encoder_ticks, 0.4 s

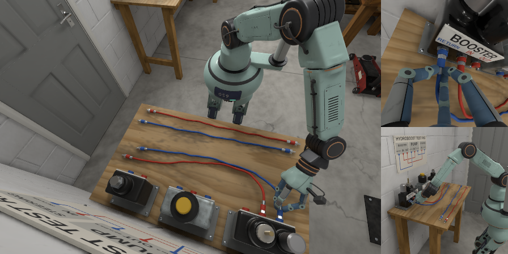R joints -37 46 93 95 -41 29, 601 270 951, 70 -25 -67, -25 -96 10, 3, tips 0 -20 144, 4 1 148, -4 1 148. Torso joints 311. Base. Camera 740 57 1631, -46 -22 -86, -29 95 -8
1625,2574,3101,3130,1577,2378,3,0,-20,144,4,1,148,-4,1,148,311,0,0,2048

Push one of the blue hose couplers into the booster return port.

1637,2593,3064,3138,1579,2358,52,0,11,123,-40,-23,94,39,-22,95,312,0,0,2048
